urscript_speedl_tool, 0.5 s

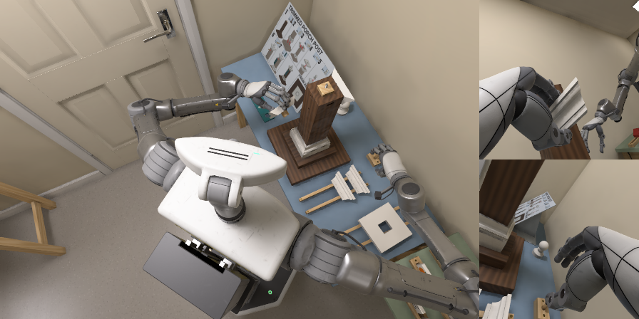R 434 1140 418, -3 93 37, -7 -37 93, 54, tips 13 16 134, 25 86 135, 7 86 136, -12 87 132. L 71 979 570, 76 40 -51, -43 90 8, 40, tips 14 -22 134, 25 -78 135, 6 -79 135, -11 -80 131. Base. Camera 1997, -7 93 36, 100 8 0

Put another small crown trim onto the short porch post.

speedl(in_tool([0.000, 0.000, 0.000, 0.00, 0.00, 0.00]), a=5) # right
rq_move(123) # right
set_thumb([0.000, 0.000, 0.000]) # right
set_index([0.000, 0.000, 0.000]) # right
set_middle([0.000, 0.000, 0.000]) # right
set_ring([0.000, 0.000, 0.000]) # right
speedl(in_tool([-0.155, -0.132, -0.079, 0.76, 0.47, 0.28]), a=5) # left
rq_move(192) # left
set_thumb([0.000, 0.000, 0.000]) # left
set_index([0.000, 0.000, 0.000]) # left
set_middle([0.000, 0.000, 0.000]) # left
set_ring([0.000, 0.000, 0.000]) # left
set_base([0.000, 0.000, 0.000])
